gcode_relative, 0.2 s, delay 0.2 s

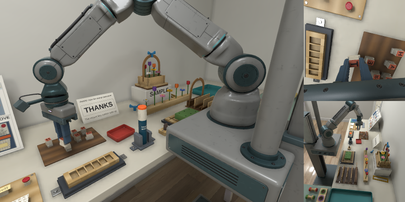R 395 464 88, 1 0 -100, 95 32 1, 21. Base. Camera -141 550 385, 71 -62 -34, -66 -75 0

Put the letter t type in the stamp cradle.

G91 G1 X-39.1 Y-32.0 Z-2.7 A0.0 B0.0 C-6.3 S16.2
